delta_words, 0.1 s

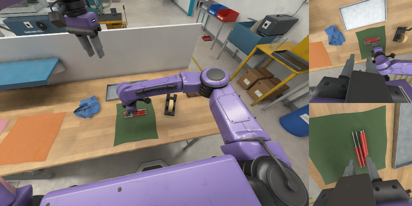R -123 537 326, -3 98 19, -17 -19 97, 34. L -233 221 396, 0 100 0, 97 0 -22, 34. Base. Head -10 55. Camera 626, 0 82 57, 100 0 0

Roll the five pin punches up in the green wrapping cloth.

R right 12 away 23 tipnear 2 tipright 1 L left 3 down 55 away 3 cw 13 B500500500
